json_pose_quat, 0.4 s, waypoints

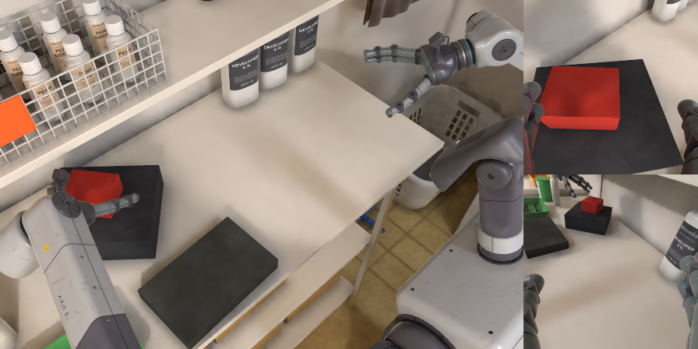R 536 -159 236, 53 78 -34, 85 -50 18, 126, tips 0 -75 146, 12 74 147, -12 74 147. L 743 421 157, 53 -63 -57, -77 -64 0, 126, tips 0 75 145, 12 -74 147, -12 -74 147. Camera 117 557 912, 46 -42 -78, -67 -74 0
{"right": {"position": [0.536, -0.159, 0.236], "rotation": [0.218, -0.683, -0.450, -0.532], "gripper": 0.126, "thumb": [0.000, -0.075, 0.146], "index": [0.012, 0.074, 0.147], "middle": [-0.012, 0.074, 0.147]}, "left": {"position": [0.743, 0.421, 0.157], "rotation": [0.194, 0.804, -0.375, 0.419], "gripper": 0.126, "thumb": [0.000, 0.075, 0.145], "index": [0.012, -0.074, 0.147], "middle": [-0.012, -0.074, 0.147]}}

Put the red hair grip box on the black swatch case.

{"right": {"position": [0.537, -0.159, 0.236]}, "left": {"position": [0.769, 0.446, 0.132], "rotation": [0.193, 0.806, -0.371, 0.419]}}
